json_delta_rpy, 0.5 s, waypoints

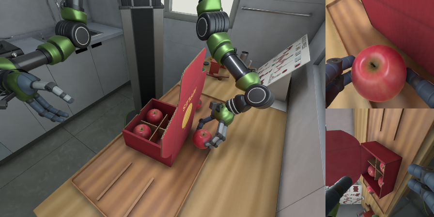R 574 -267 221, 24 77 -59, -17 -56 -81, 79, tips 0 -49 146, 12 47 147, -12 47 146. L 618 178 58, 36 -67 -65, -93 -20 -30, 63, tips 0 40 145, 12 -41 147, -12 -40 147. Base. Camera 949 -26 528, -73 11 -67, 14 99 1

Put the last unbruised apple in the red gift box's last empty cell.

{"right": {"position": {"x": -0.6, "y": 0.2, "z": 0.4}, "rotation": {"roll": 0.0, "pitch": 0.0, "yaw": 0.1}, "thumb": {"thumb_x": 0.0, "thumb_y": 0.1, "thumb_z": 0.1}, "index": {"index_x": 0.0, "index_y": 0.5, "index_z": -0.4}, "middle": {"middle_x": 0.0, "middle_y": 0.1, "middle_z": 0.0}}, "left": {"position": {"x": -95.2, "y": 64.1, "z": 29.7}, "rotation": {"roll": 11.8, "pitch": -29.3, "yaw": -17.2}, "grip": 0.38, "thumb": {"thumb_x": 0.0, "thumb_y": -16.0, "thumb_z": -2.9}, "index": {"index_x": 0.0, "index_y": 13.4, "index_z": -1.2}, "middle": {"middle_x": 0.0, "middle_y": 13.4, "middle_z": -1.4}}, "base": {"forward": 0.0, "left": -0.1, "turn_left": 0.0}}
